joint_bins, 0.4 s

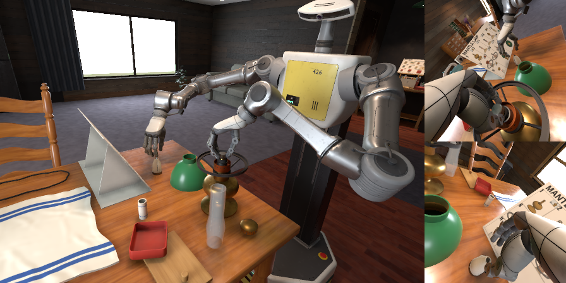R joints 32 67 -41 109 68 -50 5, 631 -344 871, 0 0 -100, 79 61 0, 43, tips 14 21 134, 25 80 136, 6 81 135, -11 81 132. L joints 53 35 -53 128 47 -83 40, 544 -9 979, 0 1 -100, -66 75 0, 18, tips 16 -34 134, 25 -69 135, 7 -69 135, -11 -65 132. Torso joints 727. Base. Camera 1005 504 1317, -57 -72 -40, -79 61 5

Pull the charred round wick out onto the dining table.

144 121 126 163 112 100 165 106 128 128 128 128 128 128 128 128 128 128 128 128 136 146 149 140 156 120 126 9 128 128 128 128 129 127 128 130 128 128 129 128 128 128 128 128
